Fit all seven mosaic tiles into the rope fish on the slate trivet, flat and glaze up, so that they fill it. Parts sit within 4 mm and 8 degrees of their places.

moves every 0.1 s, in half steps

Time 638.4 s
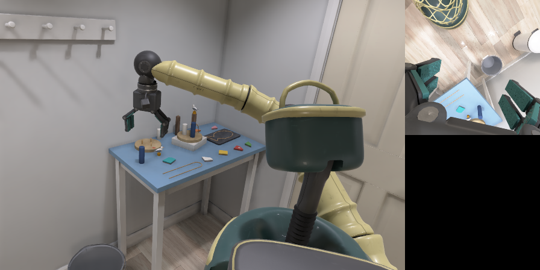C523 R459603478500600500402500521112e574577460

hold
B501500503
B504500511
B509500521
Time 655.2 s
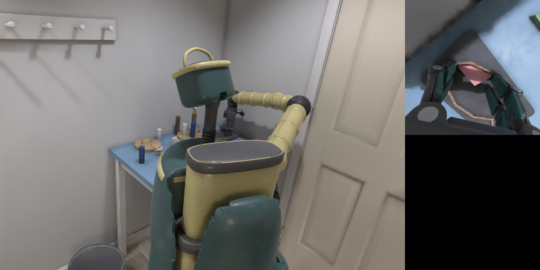C523 R560679681500600500484500401076e626599583

hold
R497500500
hold
hold
hold
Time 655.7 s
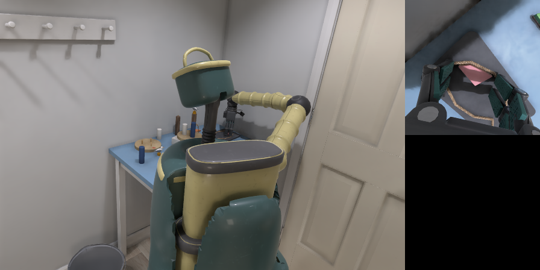C523 R559679681500600500484500401078e625599583

R500490497500500500515
R501482493500498500500
R505474478501484498500
R508472458501468498500
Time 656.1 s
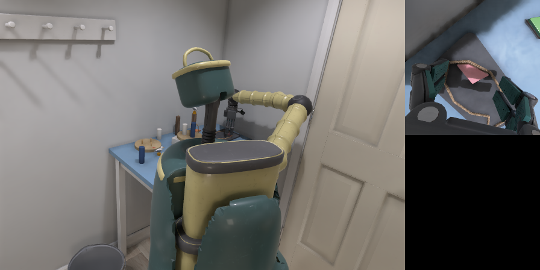C523 R560676679500600500489500401093e628598581

R517482429500448500500
R523494405500430500500
R527500391500418500500
R528500383498414499500
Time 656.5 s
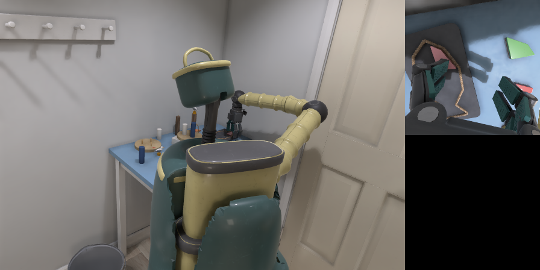C523 R565674660500600501538501408093e644601570

R528504386497414497500
R526514395497420497500
R519526417497438500500
R513534443497458500500
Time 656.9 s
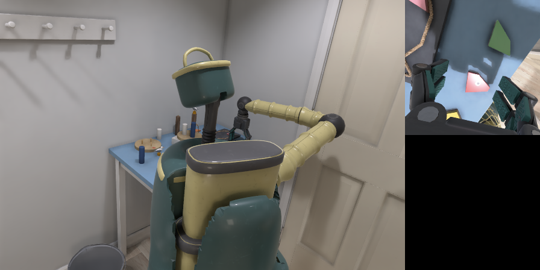C523 R570677637499600501583501444093e660612557

R507530469498478499500
R502520488498492499500e507518498
hold
hold
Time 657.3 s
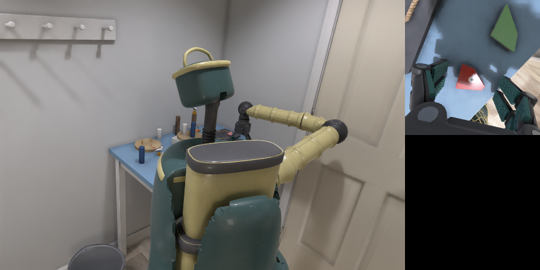C523 R572681634500600501588500453093e663617555

hold
hold
R498500499500500500460
R498502499500500500460
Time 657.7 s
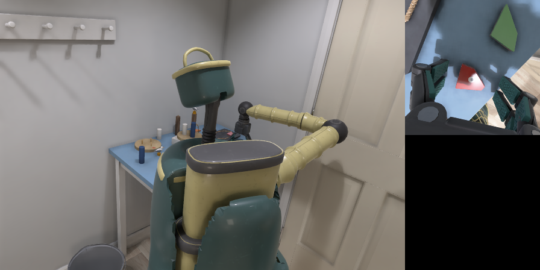C523 R572681633500600500588500453089e663616555

R498500499500500500460
R498500499500500500461
hold
hold
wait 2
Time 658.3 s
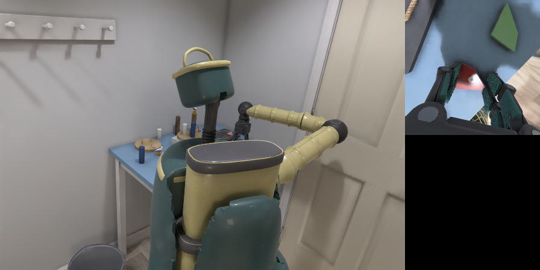C523 R572681633500600500588500453053e663616555

R498486499
R497472503500496500500
R492458522500486500500
R488454547498474499500
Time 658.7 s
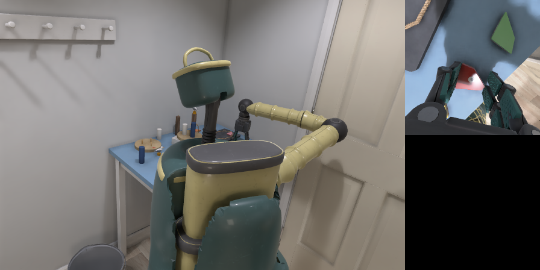C523 R571676635499600500591501458053e662614556

R480468579500456497500
R473486607501442498500
R468498621503434500500
R467500626503430500500
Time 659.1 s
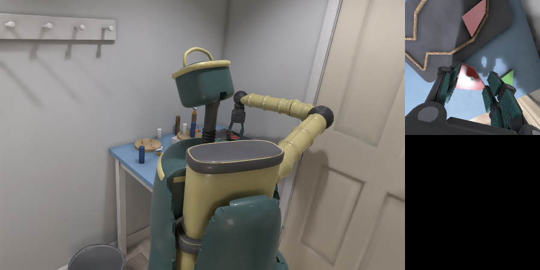C523 R565672657500600499600500498053e646604569

R467498626503428500500
R468500621503432500500
R474506602503444500500
R479510576503458500500
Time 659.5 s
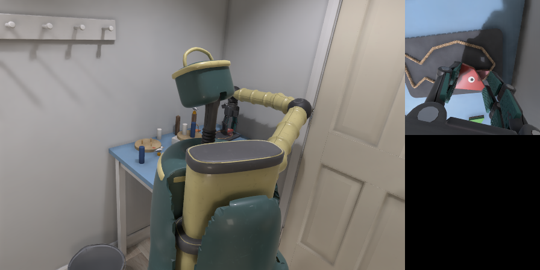C523 R559673683500600499589501546053e626603584

R489508542503476500500
R497506516503490500500
R500502503
R500500500
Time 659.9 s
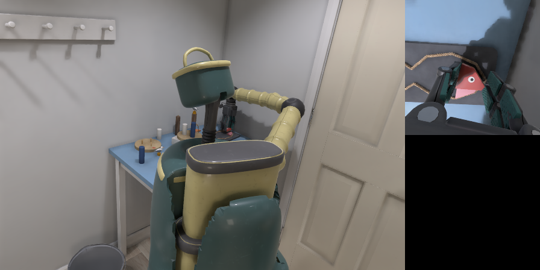C523 R557674689500600500583500556053e621604588

hold
hold
hold
hold
R498504499
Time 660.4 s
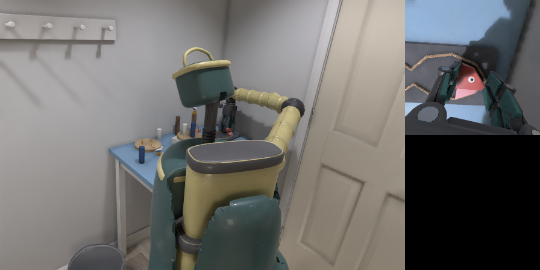C523 R557674689500600500583500556053e621604588

R498508499
R500514500
R500518500e506516502
R500516500e506512499
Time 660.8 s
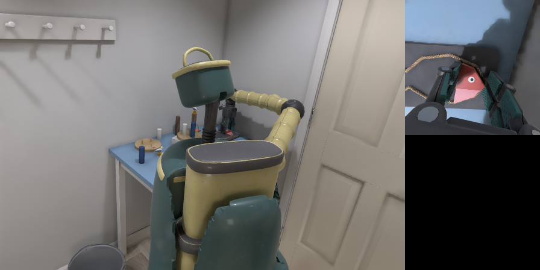C523 R557678689500600500583500556053e621606588

R503510500e503506500
hold
hold
hold
R498500499500498500513
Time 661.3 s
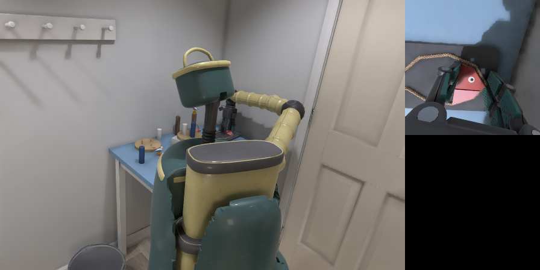C523 R558679689500600500583500556053e622607588

hold
hold
hold
hold
hold
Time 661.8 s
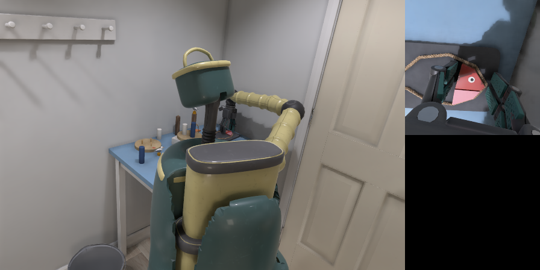C523 R558679689500600500582500557066e622607588

R500484500500500500530
R498470496
R495452481
R492444462
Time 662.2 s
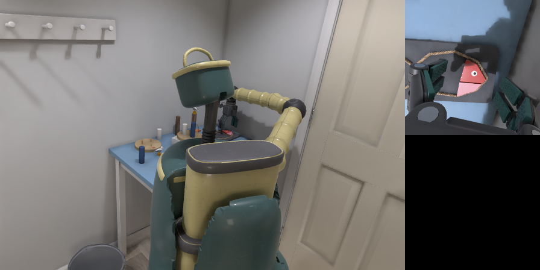C523 R557672686500600500582500557096e623605587

R483456432
R475478405
R466492387500496500500
R459498382500492500500
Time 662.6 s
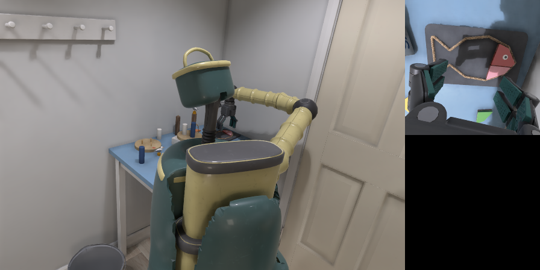C523 R551667665500600501581499558096e633601579

R451500383497488500500
R446500386497484500500
R441500392497484500500
R437500394497484500500
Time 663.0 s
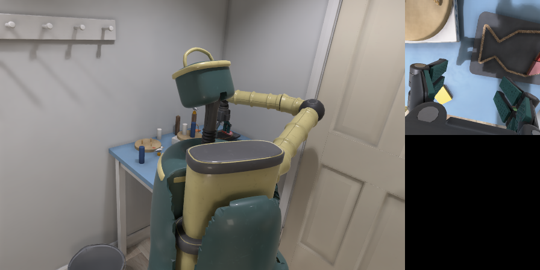C523 R539667641500600501574499567096e639599574

R430500399497484500500
R426500404497484500500e482488509
R422500406497484500500
R418502410497484500500
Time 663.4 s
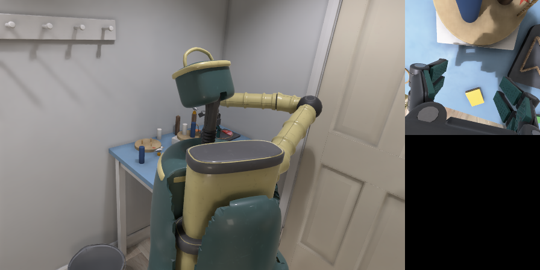C523 R523667619500600501565499576096e635596575

R413500414499484502500
R408500417499484502500
R404500419499484502500
R401500422499482502500e418468531
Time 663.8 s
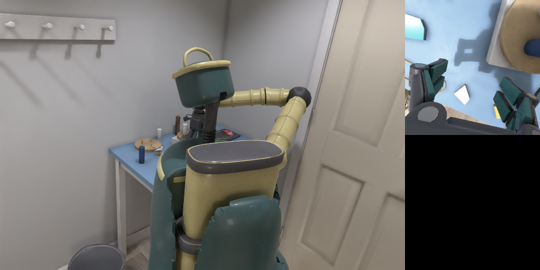C523 R506667603500600501557499582096e622587579

R396502425497482500500e408470534
R395506430497484500500e398472533
R394518434499484502500e394478532
R400532442499486502500e394488532
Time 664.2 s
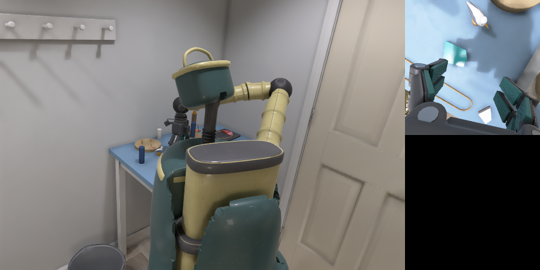C523 R481670586501600501545499589096e600581586

R420548456499490502500
R444556470500492503500
R471546484
R488530496
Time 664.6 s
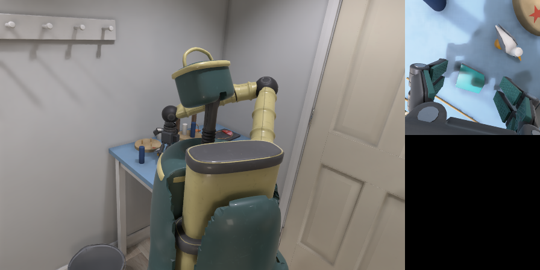C523 R471680580501600501541499591096e584581591

R497514497499500502500
R498504499
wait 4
R500500500
hold
hold
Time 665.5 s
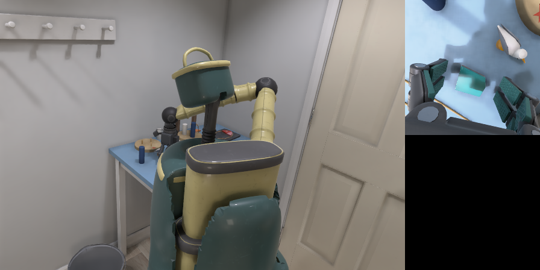C523 R471681580500600500541500591096e583582592

R506504499500498500500
R508506499500496500500
R506504499
hold
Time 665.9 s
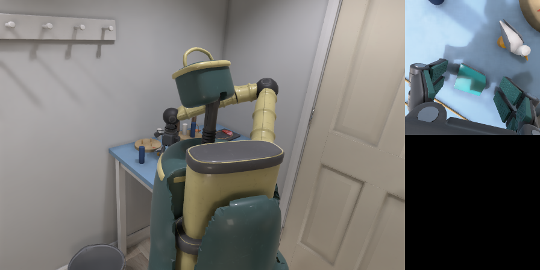C523 R472682580500600500539500592096e585583592

hold
R500500500500500500460
R500500500500500500460
R500500500500500500460
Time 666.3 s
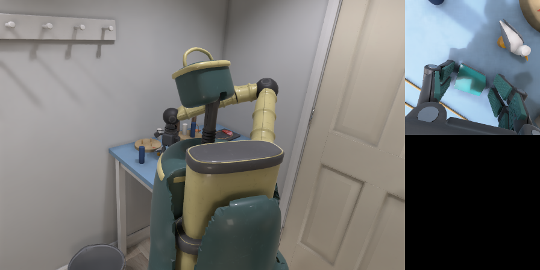C523 R472682580500600500539500592076e585583592

R500500500500500500467
hold
hold
hold
hold
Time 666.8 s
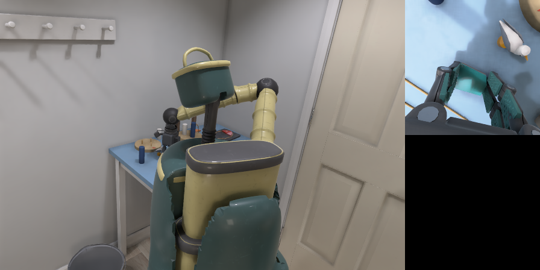C523 R472682580500600500539500592054e585583592

R502484501
R507464503
R529440516500494500500
R554426531500488500500
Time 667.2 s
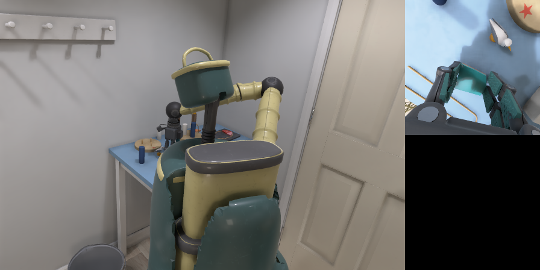C523 R477672583499600500536500593054e590581589

R581438553500480500500
R598460567500474497500e607534476
R602480578500470497500
R600494584501468498500
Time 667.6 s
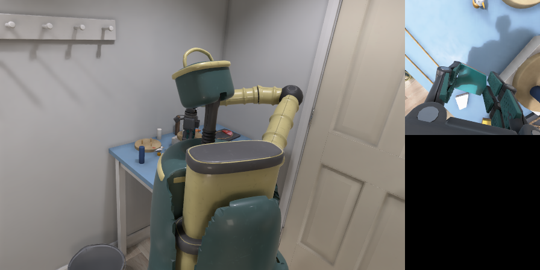C523 R498664599499600500516500599054e613587584

R595500585501468498500
R591500587501466498500
R585500592503466497500
R579500596503468497500
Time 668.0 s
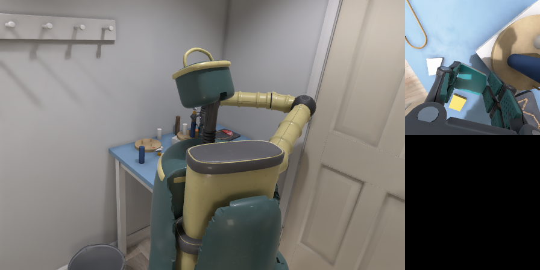C523 R515664616499600500493500600054e630597579

R574500602500468497500e532538495
R572500605500468497500e521532499
R565502610501466498500
R558500612504466498500
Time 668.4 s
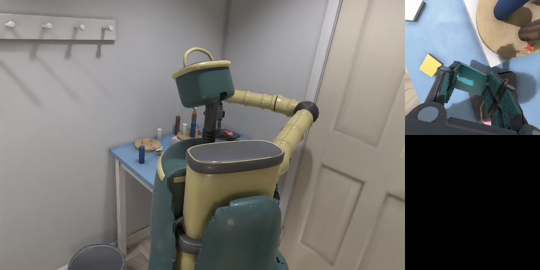C523 R533665642499600499466501594054e635604579

R553500615504468498500
R551502619501468498500
R544508621501472498500
R537516616504480498500
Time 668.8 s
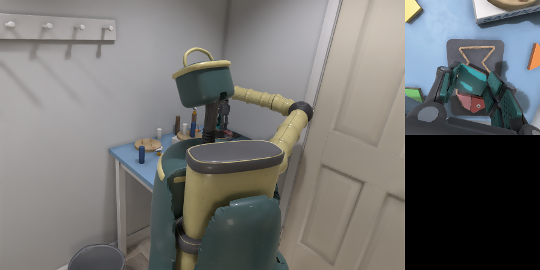C523 R543666668499600499446501584054e630606583

R527532594504488498500
R515544567503494500500
R507538536
R500524513
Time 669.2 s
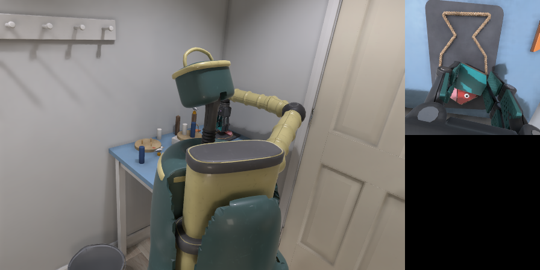C523 R547674681499600500442500582054e624609588

R499510502
R497504500
hold
hold
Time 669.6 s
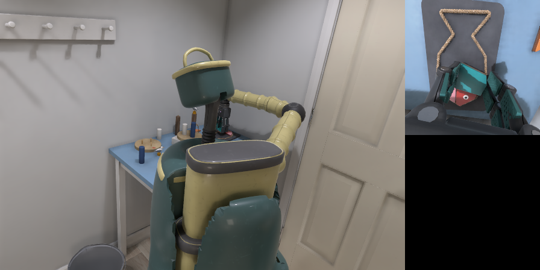C523 R546675681499600500442500582054e623610588

hold
hold
R498498499
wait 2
R498502499
R498508499
R498516499
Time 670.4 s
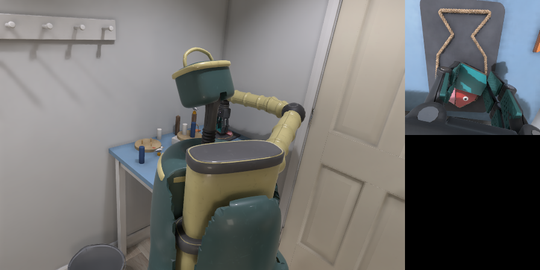C523 R546676681499600500442500582054e623610588

R498518499
R500514500
R502508501
hold
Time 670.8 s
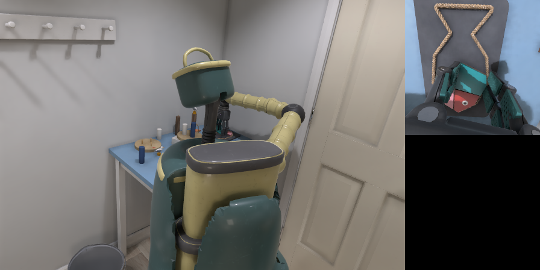C523 R547679681499600500442500582054e623612589

R500500500
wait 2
R498498499501498498514
hold
R498498499500500500500
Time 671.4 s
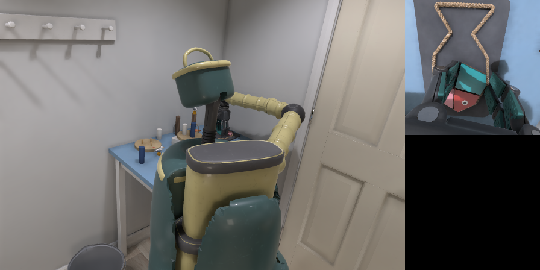C523 R547679681500600501442500581068e623611589

hold
hold
hold
R497488495500500500538
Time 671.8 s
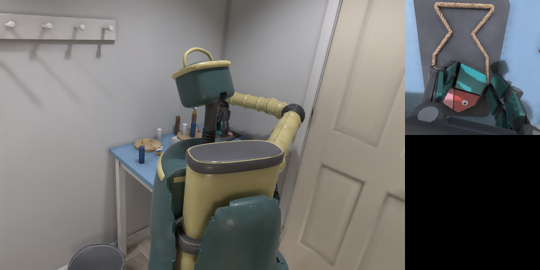C523 R546679681500600500442500581068e623612589

R494480485
R490474458500494500500
R484474431500488500500
R477482404500482500500e544500471
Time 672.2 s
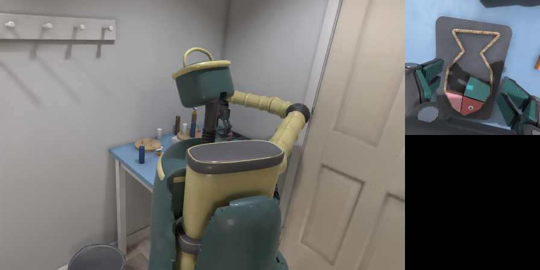C523 R545674672500600501438499579106e628609585

R470492385498476499500e547508471
R469500377498474499500e545506470
R467500375497472500500
R466500374497472500500
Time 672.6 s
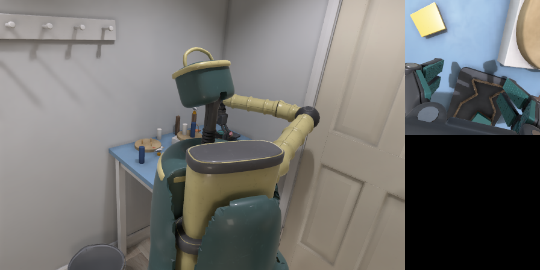C523 R537674643500600501423499563106e638610579

R466500374497472500500
R466500374497472500500
R465502376498472499500
R465506379498474499500
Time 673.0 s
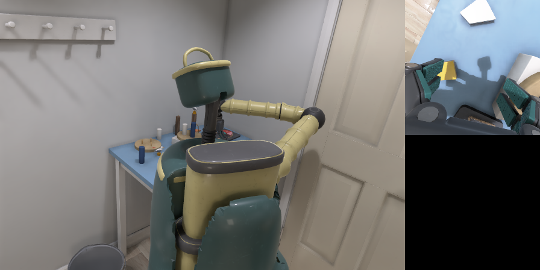C523 R530674615500600502411499546106e643610575

R465514384497476500500
R472526405497482500500
R477536433497490500500e495512509
R488534464
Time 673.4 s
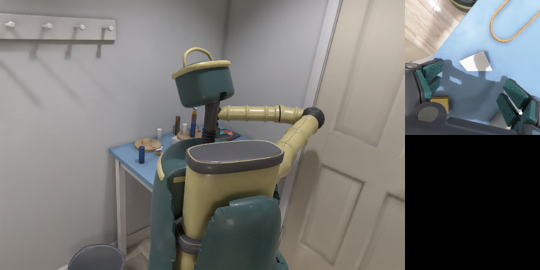C523 R525680597500600501407500535106e642610575

R496524486497498500500
hold
hold
R498500499
hold
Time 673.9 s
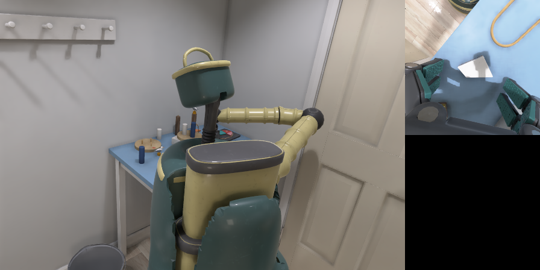C523 R524682596500600500406500535106e642611576

hold
hold
R500500500500500500460
R499500502500500500460
R497500500500500500460
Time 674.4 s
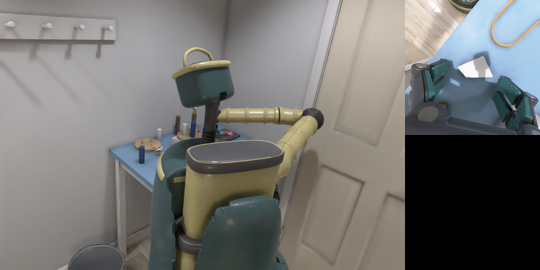C523 R524682596500600500406500535082e642611576

R498498499500500500472
hold
hold
hold
hold
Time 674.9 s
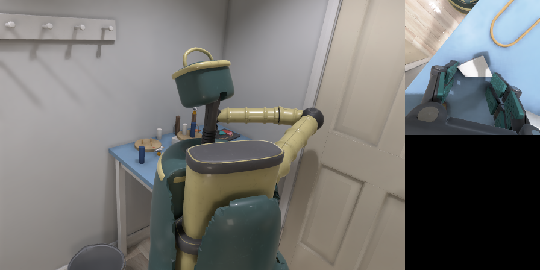C523 R524682596500600500406500535065e642611576

R500486500
R500472503500502500500
R503460513500516500500
R505456525500534500500
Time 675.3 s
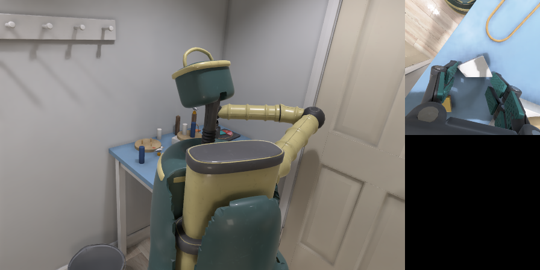C523 R525675598500600500410500543065e642609575

R512470543500558500500
R519488559500578500500
R521496569500588500500
R521498569500594500500e500498500
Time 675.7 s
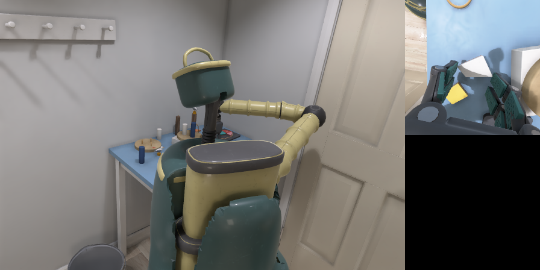C523 R529672612500600499451501587065e642607574

R520498570502594501500e499502502
R522500572502594501500
R522500572502594501500
R522498572503594500500
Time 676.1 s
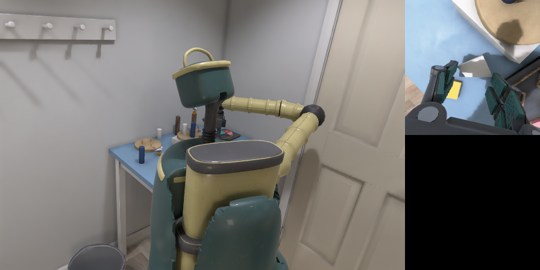C523 R534673628499600499522501598065e641606574

R523498570501594498500
R523498570500594500500
R520500570502594501500e487496510
R520500570503594500500e481496513
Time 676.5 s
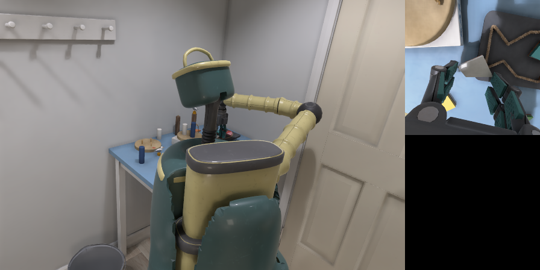C523 R539673644499600499582501557065e638604576

R520500570501594498500
R520498568500590500500
R517502555503574500500
R513508541503554500500
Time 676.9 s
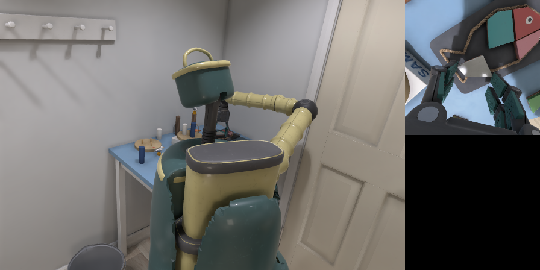C523 R543673657500600499600500504065e633602579

R505508522503530500500
R501508508501512498500
R500502500500504500500
hold
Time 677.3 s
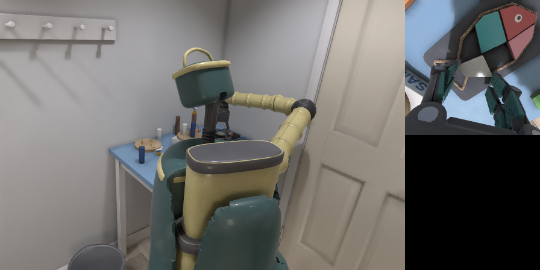C523 R543675660500600500599500489065e632602580

hold
R498500499
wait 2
R498504499
R498508499
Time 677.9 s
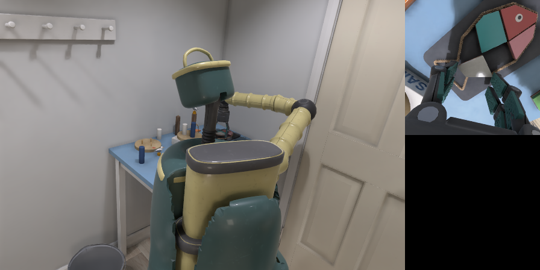C523 R543675660500600500599500489065e632602580

R500514500
R500518500
R498516499
R498510499
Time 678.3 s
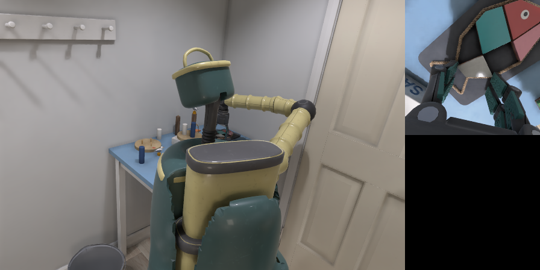C523 R543679660500600500599500489065e632603580

hold
R498500499
R498498499500502500500
hold
